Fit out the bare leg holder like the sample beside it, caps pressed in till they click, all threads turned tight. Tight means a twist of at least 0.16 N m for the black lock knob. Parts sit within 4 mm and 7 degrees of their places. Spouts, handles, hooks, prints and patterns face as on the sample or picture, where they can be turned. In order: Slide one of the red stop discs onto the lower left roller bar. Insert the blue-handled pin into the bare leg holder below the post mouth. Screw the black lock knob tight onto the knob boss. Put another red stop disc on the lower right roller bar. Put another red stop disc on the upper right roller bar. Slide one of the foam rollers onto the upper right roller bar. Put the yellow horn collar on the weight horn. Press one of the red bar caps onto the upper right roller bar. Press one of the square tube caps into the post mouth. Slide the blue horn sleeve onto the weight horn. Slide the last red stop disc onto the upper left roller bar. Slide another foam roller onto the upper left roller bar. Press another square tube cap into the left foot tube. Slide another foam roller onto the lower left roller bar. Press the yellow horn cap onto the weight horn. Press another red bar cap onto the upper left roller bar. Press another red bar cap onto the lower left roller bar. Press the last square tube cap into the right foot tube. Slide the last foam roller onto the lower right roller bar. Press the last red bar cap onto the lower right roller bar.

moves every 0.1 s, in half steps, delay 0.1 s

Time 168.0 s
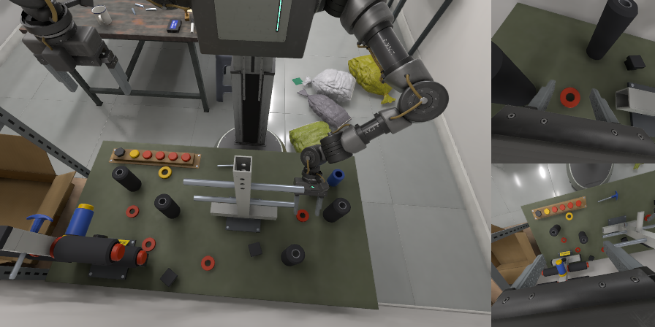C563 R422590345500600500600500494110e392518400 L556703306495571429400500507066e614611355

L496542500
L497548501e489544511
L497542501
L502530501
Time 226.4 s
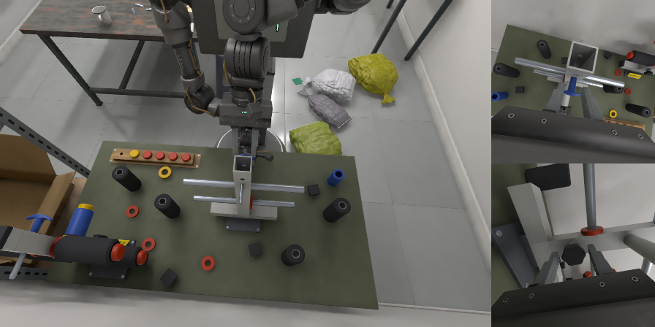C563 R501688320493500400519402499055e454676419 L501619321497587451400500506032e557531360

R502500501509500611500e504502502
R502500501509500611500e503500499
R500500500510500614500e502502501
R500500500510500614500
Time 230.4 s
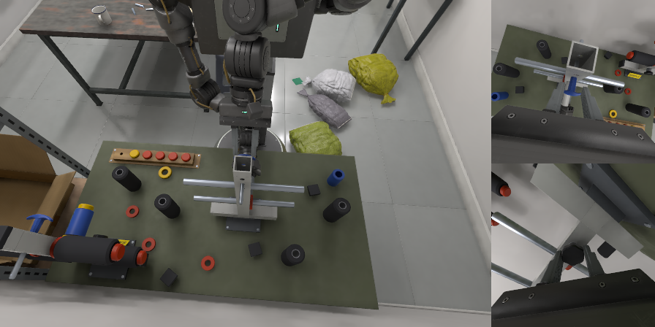C563 R501687320493500400572570495038e459678428 L501619321497587451400500506032e557532360

R500502500492500391500e499500497
R500502500491500389500e500500500
R500502500492500391500e501500503
R500502500492500391500e502500501
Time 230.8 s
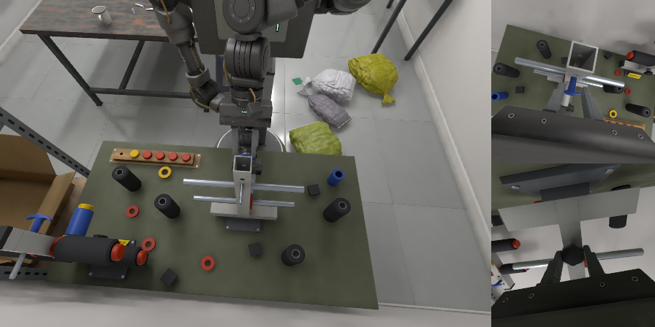C563 R501687320493500400600500493038e459678428 L501619321497587451400500506032e557532360

R500502500492500391500e501500498
R502502501491500389500e500500500
R502502501490500390500e501500498
R502502501491500389500e499500497
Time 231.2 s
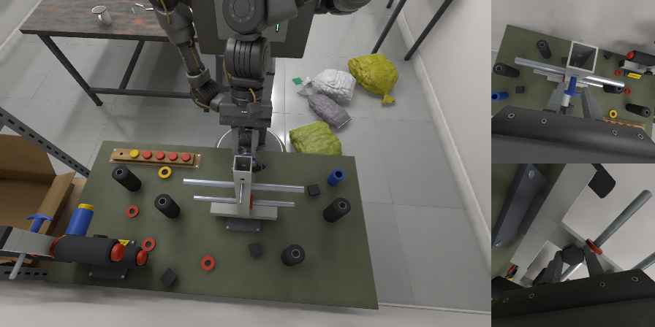C563 R501687320493500400572430495038e459678428 L501619321497587451400500506032e557532360

R502502501492500391500e502500501
R502502501492500391500e500498500
R502502501490500390500e501498498
R502502501491500389500e500500500
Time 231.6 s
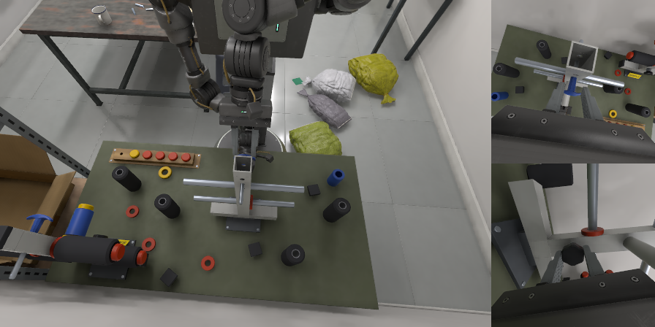C563 R500687320493500400504400500038e459678428 L501619321497587451400500506032e557532360

R502500501491500389500e500500500
R502500501490500390500e502500501
R502500501491500399500e503500503
R502500501493500415500e502500501
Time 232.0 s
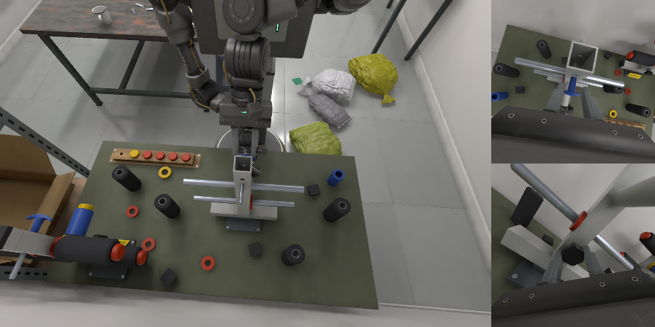C563 R500687320493500400434425505038e459678427 L501619321497587451400500506032e557532360

R502500501495500442500
R502500501496500466500e499500497
hold
hold
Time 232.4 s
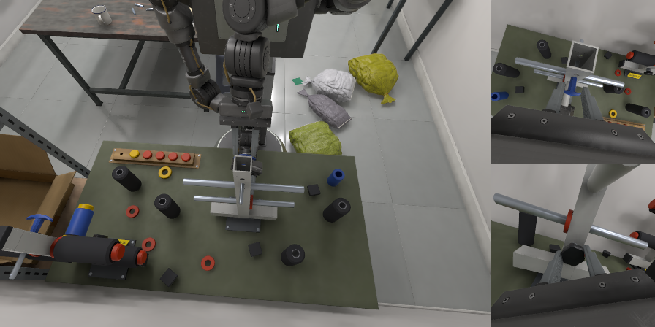C563 R501687320493500400414450506039e459678427 L501619321497587451400500506032e557532360

hold
R502500501500500494516
hold
hold
R500500500
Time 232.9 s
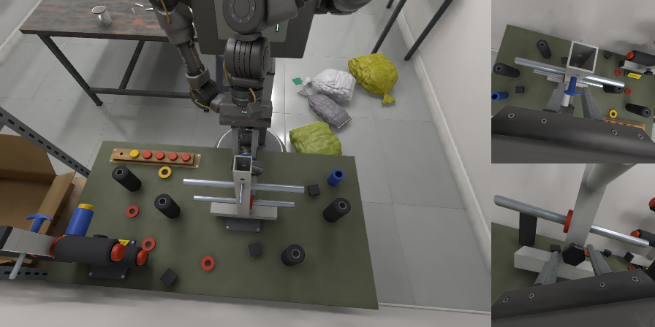C563 R501687320493500400413451506055e459678427 L501619321497587451400500506032e557532360

R500500504499500502500
R500500515501500509500
R495498528503500519511
R488496540507498531500
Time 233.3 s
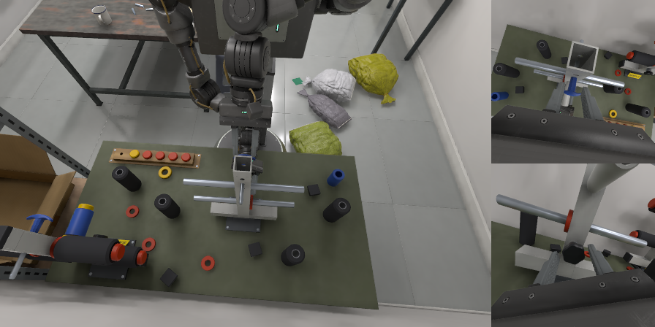C563 R501687322493500400414449506062e459678428 L501619321497587451400500506032e557532360

R469488544511498541500
R447482541515496547500
R424476532520494551500e407506512
R410474524523490555500e395500503
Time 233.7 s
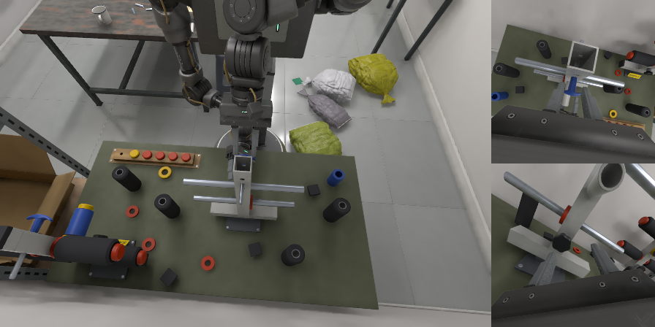C563 R493685330494507400433426499066e449680433 L501619321497587451400500506032e557532360

R403472517523488555500e397494499
R400472511524488553500e401490499
R399472504524486553500e402484491
R401474499524484553500e403478484
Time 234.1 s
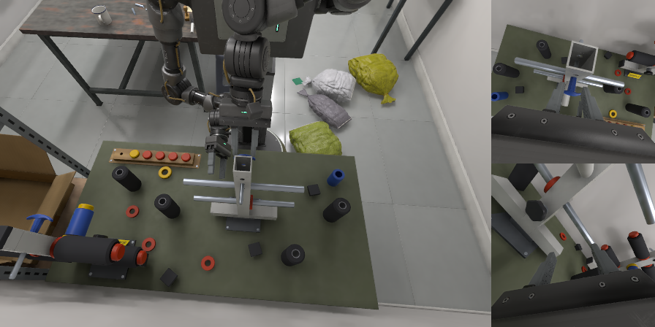C563 R474679333497522402466408480066e428679433 L501619321497587451400500506032e557532360

R399476494524480553500e397468478
R399478487525478551500e388456472
R400482481523476550500e371436463
R403484474521474549500e348406454
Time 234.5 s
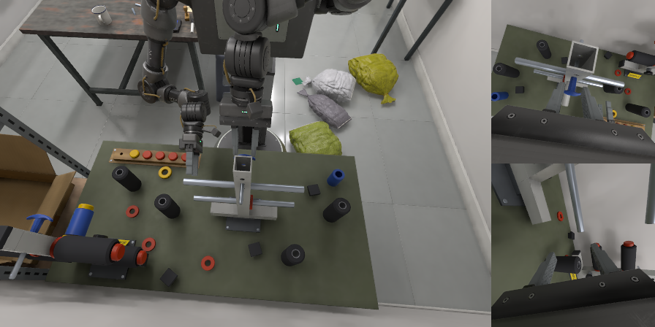C563 R453675332500537407505407463066e407673429 L501619321497587451400500506032e557532360

R412488471521474545500e339374445
R424492469519478538500e351356446
R434498471515480532500e382358456
R439502469516478530500e411372464
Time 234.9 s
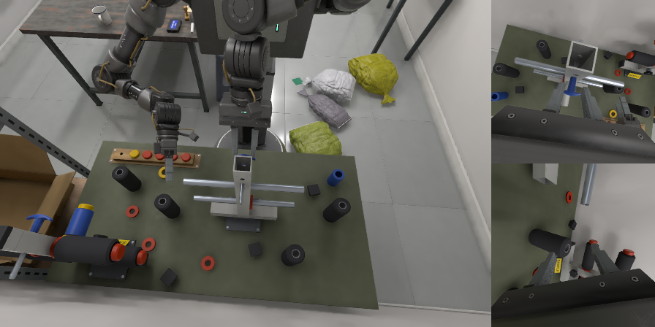C563 R436672325502549413539419455066e378651419 L500619321497587451400500506032e557532360

R441508465518476531500e438392466
R439512460518474531500e460414465
R439516449519470534500
R436522440522464537500
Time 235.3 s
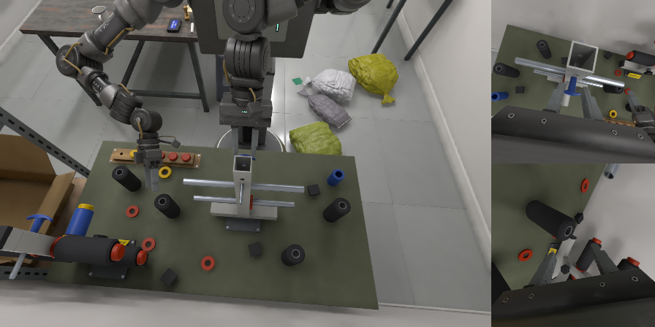C563 R424673317503558419563435457066e364629412 L501619321497587451400500506032e557532360

R441530428523462539500
R449538423523460539500
R463546420521456539500
R474554420522456537500
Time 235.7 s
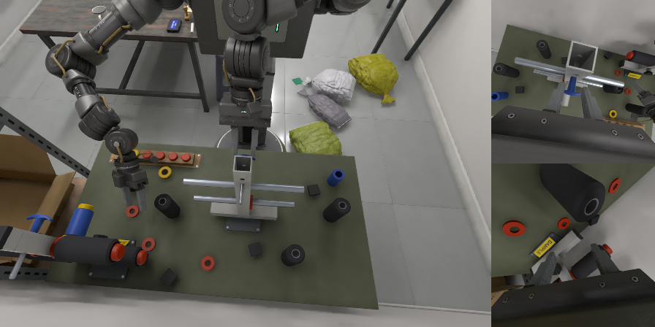C563 R412680302506570429587462470066e365622402 L500619321497587451400500506032e557532360

R488564422521454534500
R502570425519452534500e575496405
R513572436518454531500e581494412
R519568447515458528500e586496416
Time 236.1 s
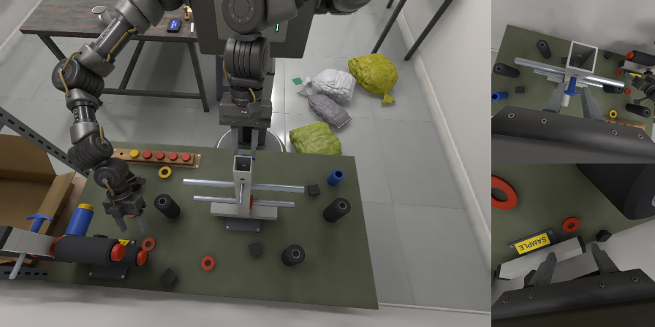C563 R410693287509581442599487498066e377621385 L500619321497587451400500506032e557532360

R519556463511468520500
R514538476507478514500
R509520489503488508500
hold
